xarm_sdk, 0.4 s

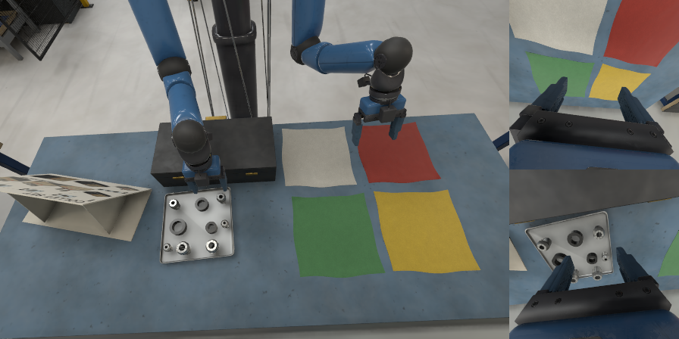R 519 -109 145, 13 0 -99, 0 100 0, 79. L 445 382 228, 32 12 -94, -2 99 11, 94. Base. Camera 806 29 788, -46 0 -89, 8 100 -4
right.set_servo_cartesian([518.7, -109.1, 144.5, -179.8, 7.6, -179.8])
right.set_gripper_position(714)
left.set_servo_cartesian([445.3, 382.4, 227.8, 173.0, 18.9, 178.9])
left.set_gripper_position(850)
base.move(0.0, 0.0, 0.0)

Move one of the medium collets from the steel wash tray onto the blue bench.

right.set_servo_cartesian([514.4, -92.6, 85.6, -180.0, 0.5, -179.9])
right.set_gripper_position(624)
left.set_servo_cartesian([445.4, 382.3, 227.8, 173.0, 18.9, 178.8])
base.move(0.1, 0.0, 0.0)
